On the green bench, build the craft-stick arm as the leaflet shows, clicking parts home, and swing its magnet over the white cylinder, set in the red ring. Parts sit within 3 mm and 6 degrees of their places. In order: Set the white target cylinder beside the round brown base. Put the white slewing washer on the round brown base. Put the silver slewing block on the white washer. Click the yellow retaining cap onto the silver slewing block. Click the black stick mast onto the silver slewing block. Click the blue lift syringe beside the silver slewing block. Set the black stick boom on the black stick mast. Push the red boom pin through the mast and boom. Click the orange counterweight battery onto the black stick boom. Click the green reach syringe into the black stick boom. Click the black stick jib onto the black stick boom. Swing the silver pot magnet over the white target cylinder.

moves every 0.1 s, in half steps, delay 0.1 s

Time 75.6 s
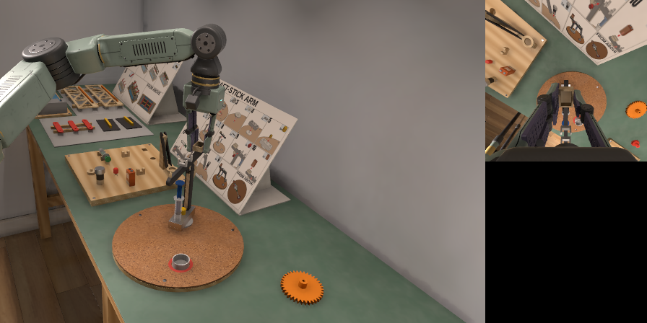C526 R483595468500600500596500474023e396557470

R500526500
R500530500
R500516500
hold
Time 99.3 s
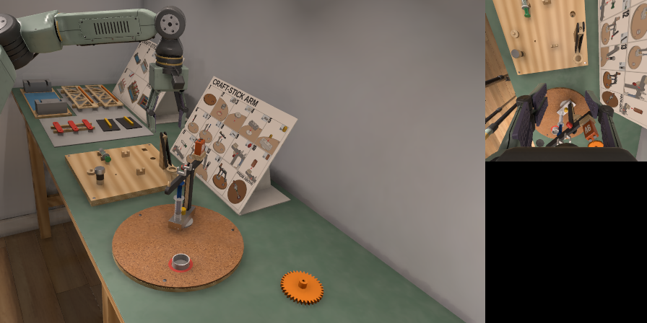C526 R457591485501600500585499552071e373548465

R417550553500424500500
R416552554498422501500
R420554553498424501500
R420556553500424500500
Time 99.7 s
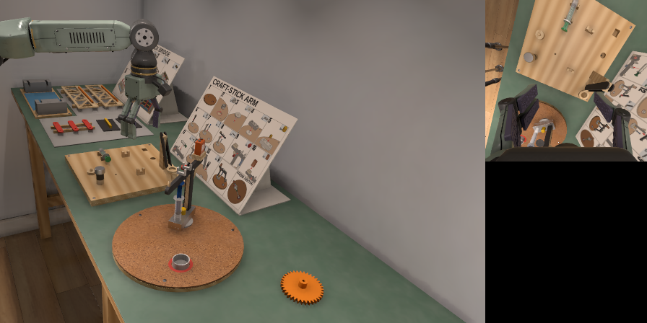C526 R439602496501600500543500590094e358552462

R422556552501426502500e449528488
R420558553501426502500e453544495
R420562553500428500500e457540493
R422562552500428500500e461530488
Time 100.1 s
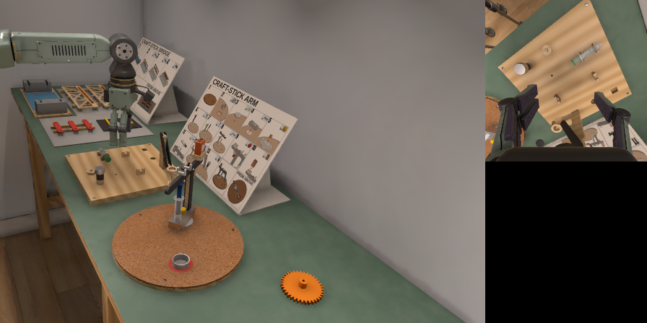C526 R423614508500600500489500599094e347558460

R426558547500432500500e471518488
R442550539501444502500e476516489
R458536528501462502500
R478518514500480500500
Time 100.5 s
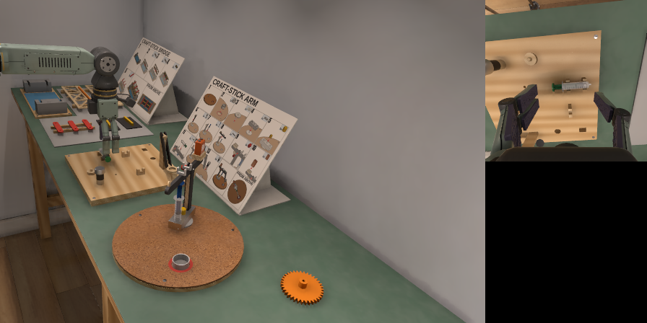C526 R408626517500600500446500584094e340563458

hold
R500500500
R500500500501500502500
hold
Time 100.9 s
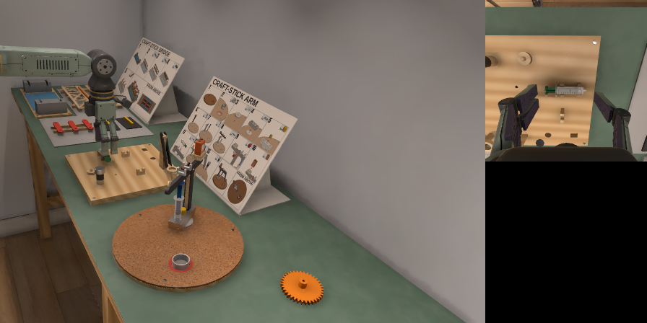C526 R406627518500600500442500581094e339564458

hold
R500512500500500500494
R500524500
R500528500
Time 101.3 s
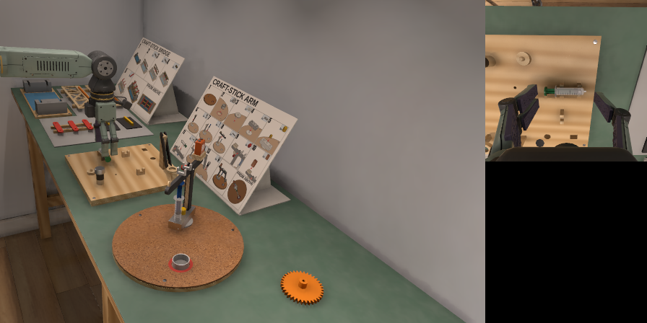C526 R406629518500600500441500581093e339564458

R502524499
R501514497
hold
R498500501
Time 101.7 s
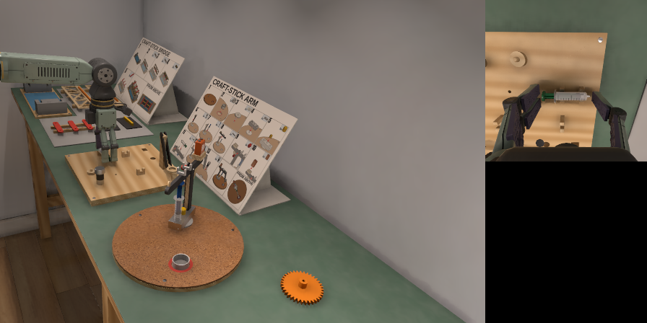C526 R407633518500600500441500581088e339566458

hold
R500500500500500500480
hold
hold
